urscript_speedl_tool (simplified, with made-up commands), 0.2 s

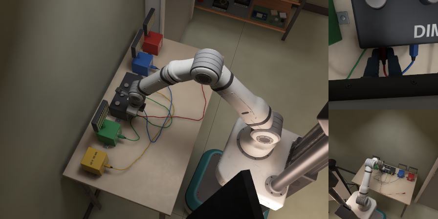R -101 1359 710, -14 99 5, 34 0 94, 13. Base. Camera 1416, 3 88 47, 100 -3 0

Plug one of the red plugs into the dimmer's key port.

speedl(in_tool([-0.051, 0.001, -0.006, 0.00, 0.00, 0.00]), a=5)
rq_move(254)
set_base([0.000, 0.000, 0.00])
